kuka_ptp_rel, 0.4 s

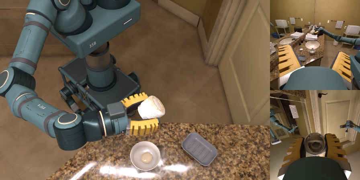R joints 65 90 110 80 136 -60 119, 654 -299 353, 46 88 -6, -89 46 -1, 49. L joints 21 19 3 100 65 83 51, 539 195 471, 18 -98 -7, -98 -18 -11, 87. Torso joints 216. Camera 834 -550 890, -39 42 -82, 72 70 2

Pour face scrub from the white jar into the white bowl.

R: PTP_REL {A1 3.61, A2 16.75, A3 -6.15, A4 -5.42, A5 -4.70, A6 -3.39, A7 -18.32}
R: GRIP(39.6)
L: PTP_REL {A1 0.22, A2 -0.24, A3 -0.07, A4 0.26, A5 0.00, A6 0.28, A7 -0.22}
